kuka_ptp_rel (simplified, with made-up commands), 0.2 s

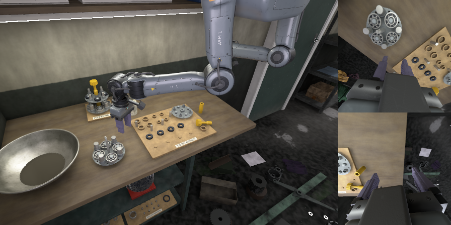R joints -19 -2 -5 108 69 -87 -65, 274 -281 1001, 0 0 -100, 0 -100 0, 94. L joints -14 -12 44 103 -10 -85 -10, 238 443 980, 0 1 -100, 43 -90 -1, 40. Torso joints 739. Base. Camera -345 695 1519, 60 -53 -60, -63 -77 4

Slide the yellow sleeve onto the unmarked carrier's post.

L: PTP_REL {A1 -5.01, A2 -0.66, A3 -7.40, A4 2.89, A5 -1.39, A6 1.19, A7 -0.22}
